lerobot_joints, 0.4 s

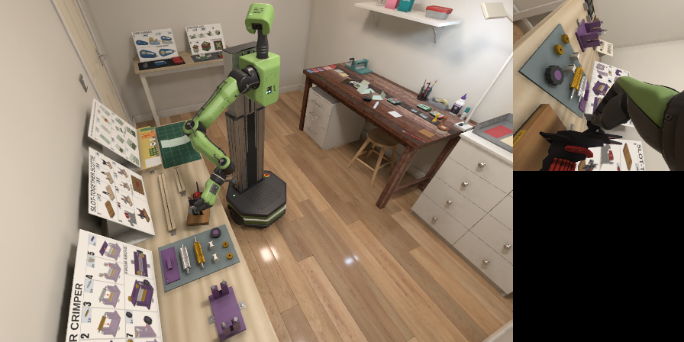R joints -5 63 93 -78 33, 394 -668 122, -35 -66 -67, 82 -56 13, 0, tips 16 39 124, 17 51 126, 6 45 63, -10 43 56. Torso joints 712. Base. Camera 1038 -883 940, -55 47 -69, 65 76 0
{"j1.pos": -4.9, "j2.pos": 63.4, "j3.pos": 92.7, "j4.pos": -78.2, "j5.pos": 32.7, "grip.pos": 0, "thumb_x.pos": 15.5, "thumb_y.pos": 38.5, "thumb_z.pos": 124.4, "index_x.pos": 16.6, "index_y.pos": 51.5, "index_z.pos": 125.6, "middle_x.pos": 6.1, "middle_y.pos": 44.9, "middle_z.pos": 63.0, "ring_x.pos": -10.0, "ring_y.pos": 42.7, "ring_z.pos": 55.7, "t1.pos": 712.3, "forward.pos": 0.0, "left.pos": 0.0, "turn_left.pos": 0.0}

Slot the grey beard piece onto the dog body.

{"j1.pos": -4.5, "j2.pos": 62.7, "j3.pos": 92.0, "j4.pos": -77.7, "j5.pos": 31.7, "grip.pos": 1, "thumb_x.pos": 18.0, "thumb_y.pos": 49.4, "thumb_z.pos": 121.0, "index_x.pos": 18.1, "index_y.pos": 42.2, "index_z.pos": 122.6, "middle_x.pos": 6.1, "middle_y.pos": 44.9, "middle_z.pos": 63.0, "ring_x.pos": -9.9, "ring_y.pos": 42.7, "ring_z.pos": 55.7, "t1.pos": 712.3, "forward.pos": 0.1, "left.pos": 0.0, "turn_left.pos": 0.0}
